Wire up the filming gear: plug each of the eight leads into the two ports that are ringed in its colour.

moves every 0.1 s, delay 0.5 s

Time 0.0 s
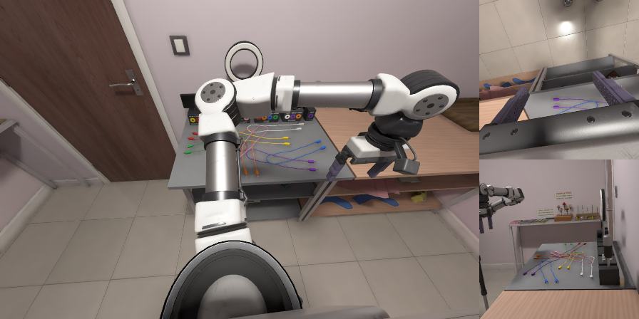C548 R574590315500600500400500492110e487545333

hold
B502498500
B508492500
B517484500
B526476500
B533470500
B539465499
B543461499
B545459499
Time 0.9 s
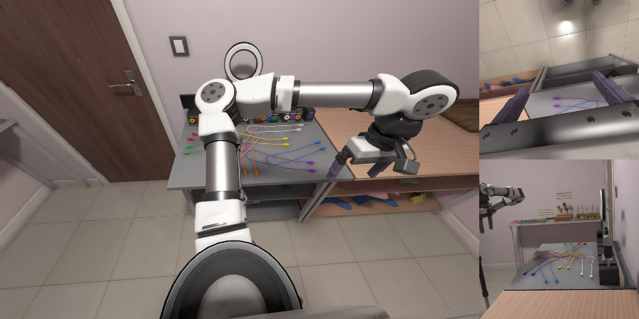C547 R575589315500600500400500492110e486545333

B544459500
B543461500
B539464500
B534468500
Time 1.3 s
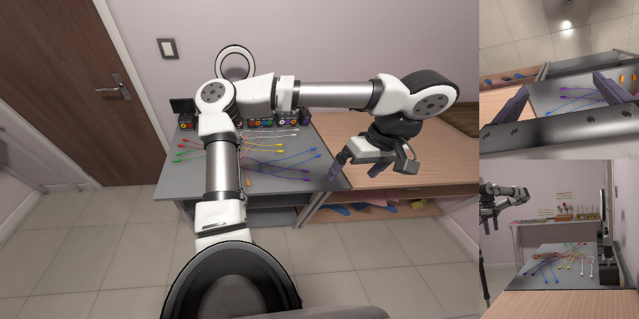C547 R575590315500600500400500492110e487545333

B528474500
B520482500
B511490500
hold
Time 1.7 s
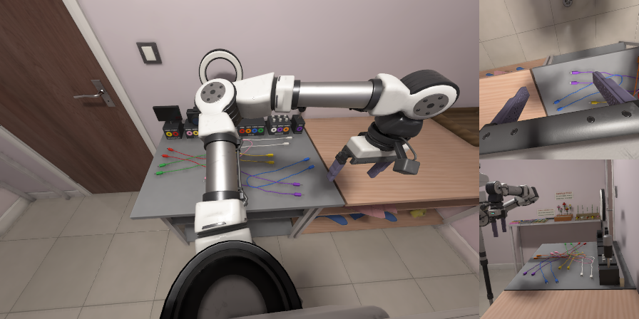C548 R574590315500600500400500492110e485545331

hold
hold
hold
hold
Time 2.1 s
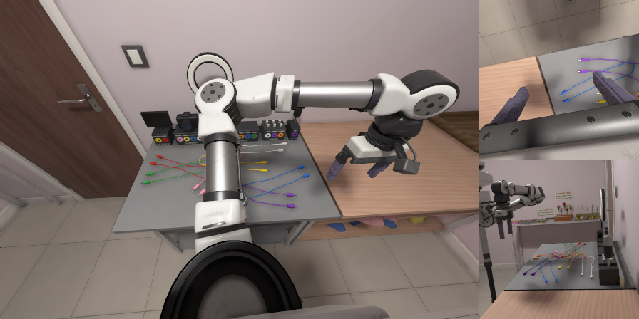C548 R574590315499600500400499492110e486545332

hold
hold
R495503505499497500500
R490507512498494500460
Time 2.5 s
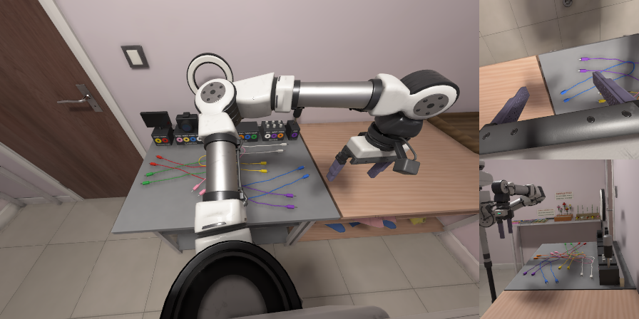C548 R574590315500600500400500492110e487545333

R483511519496488499460
R479514524494484498460
R477516527493482498500
R476516527494482498500
R476516527494482498460
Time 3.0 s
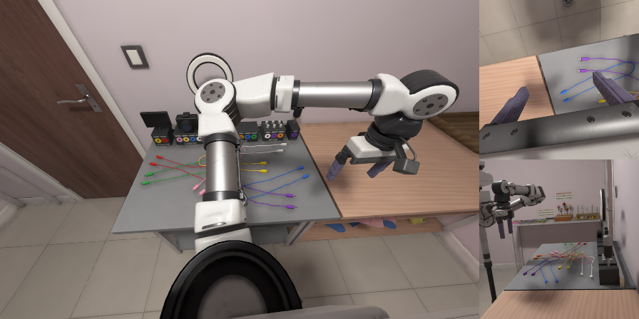C548 R574590316500600500400500491110e486545333

R476517528494482497460
R476517528494482497460
R476517528495482496460
R477517528495481496472
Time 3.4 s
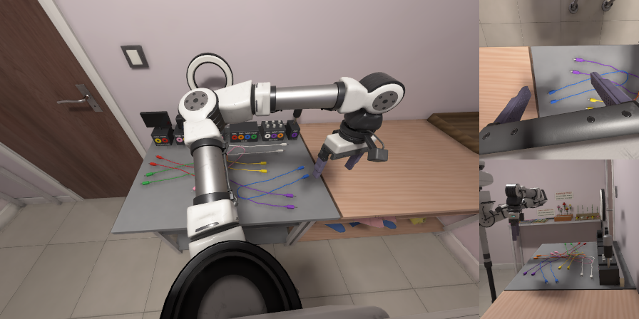C548 R566595325502600492404500471096e475551333

R477517528495481496500
R477517527495482495500
R476518527496482495500
R477518527496481495500
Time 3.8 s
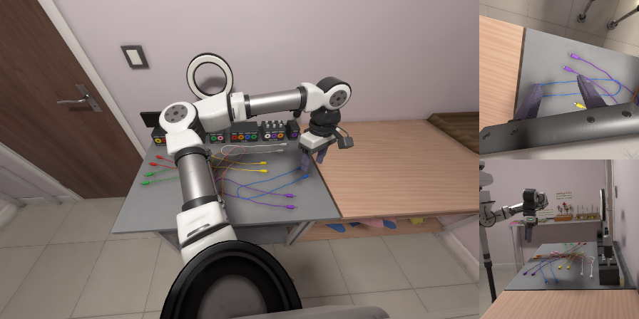C548 R557602336509598485415500448053e463558331

R477518528497481495500
R478519528497482494500
R478519528498482494500
R478519527498482494500
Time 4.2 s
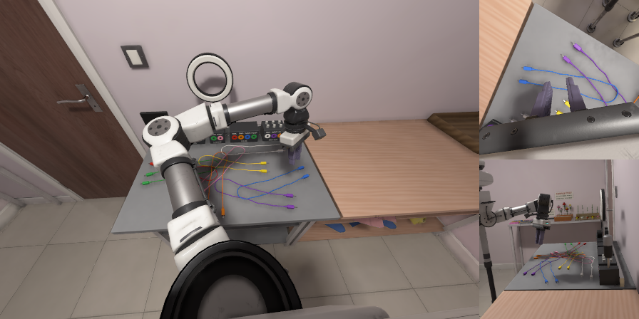C548 R547609348520596481432500427025e452565327

R478520527498481494500
R479521527498481493500
R480521527499482493500
R483520523500484494500
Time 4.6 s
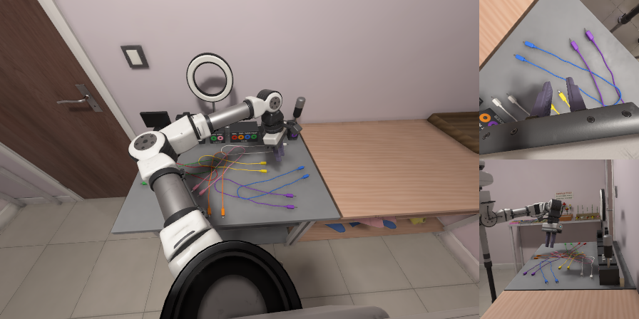C548 R538617359532593483453500412025e443573322

R487518519500487495500
R491515514500490497500
R494513511500492498500
R497510506500495498500
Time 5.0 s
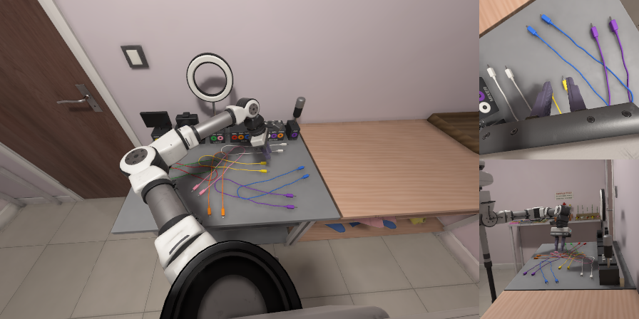C548 R530625371544589490478500402025e436580317

R499508504501497499500
R500505502
hold
hold
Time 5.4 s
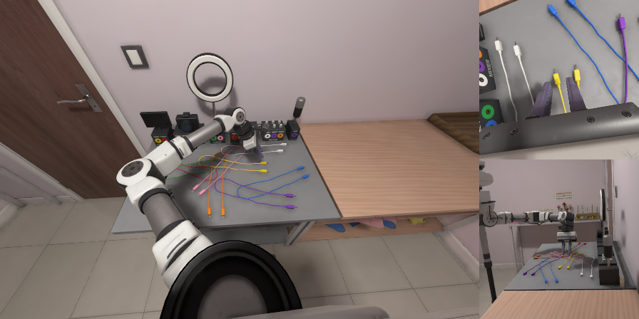C548 R524632379551586498497500400025e433587313

hold
R504509500
R507519500499500499500
R510528500
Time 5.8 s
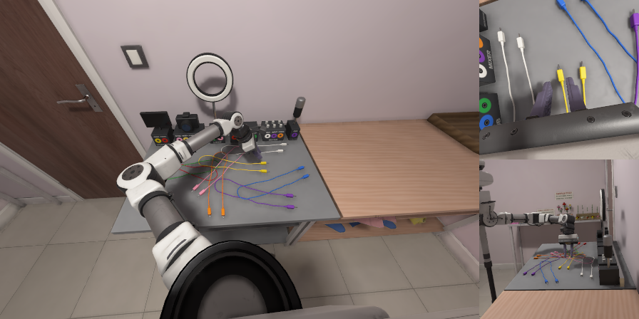C548 R523636381553585502503500400025e432589312

R509529500
R508524500
R505517499
R503509500
hold
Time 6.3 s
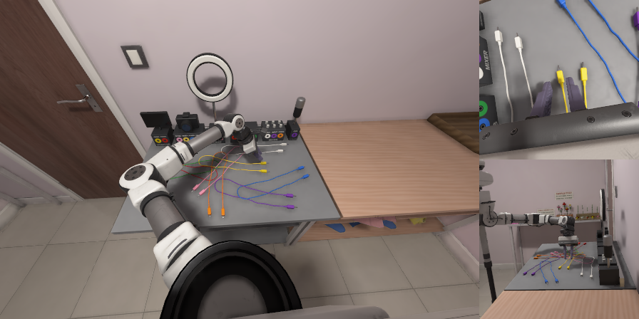C548 R525639381553585501502500400025e433591313

hold
R499500500500500500475
hold
hold
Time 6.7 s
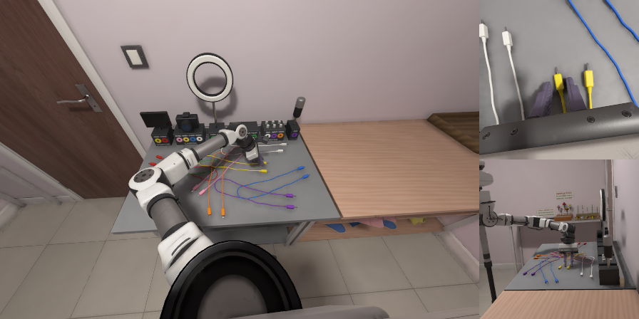C548 R528649381553585501503499400025e435596314

hold
hold
hold
hold
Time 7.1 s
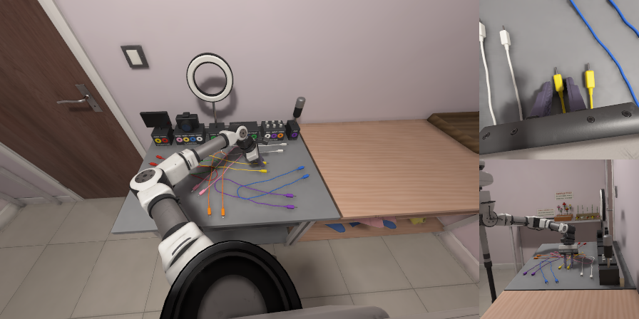C548 R528650381553585501503500400025e435596314

hold
R499490500500499500500
R496478501500496500500
R489465502500490500500
R481458503500485500500
R471458504500481500500
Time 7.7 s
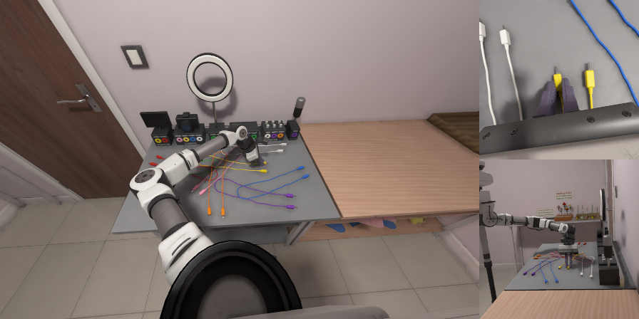C548 R528650381553585501503500400012e435596314

R465462505500480500500
R459468507500480500500
R455473508500481500500
R451479509500480500500
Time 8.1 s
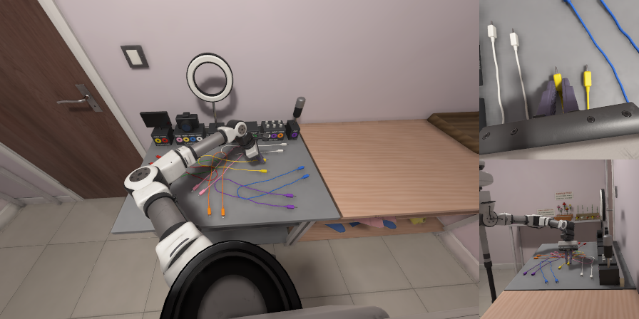C548 R526642381553585504509500400012e433592313

R450484509500480500500
R449488509500480500500
R448492509500480500500
R447496510500480500500
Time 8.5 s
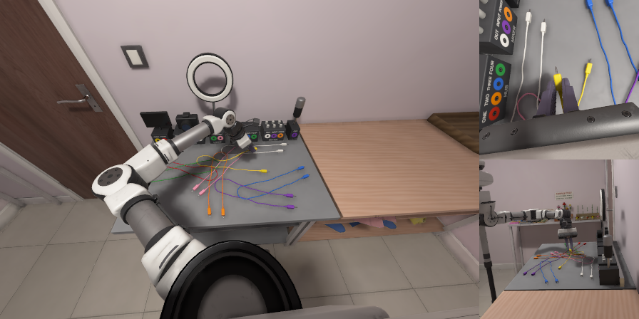C548 R510625384549585521539500408012e422581302

R447499510500480500500
R448502511500480500500
R448504511500480500500
R448507512500480501500
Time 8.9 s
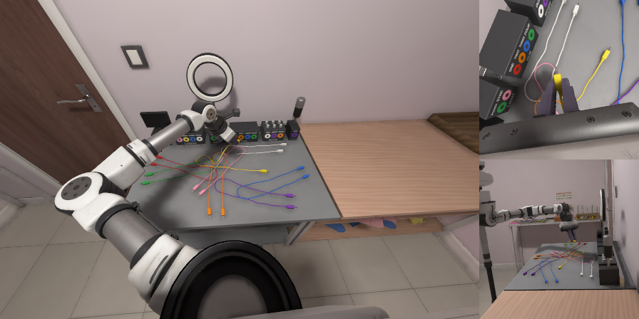C548 R493619388543585532560500420012e417577294

R448510512500480501500
R450513512500480500500
R451516513500480500500
R454521514500480500500
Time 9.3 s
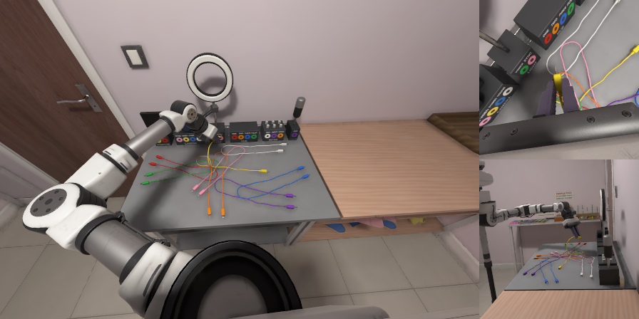C548 R471618392532585542580499441012e412575286

R457525514500481501500
R465527513500483501500
R473526513501485501500
R483524510501488500500
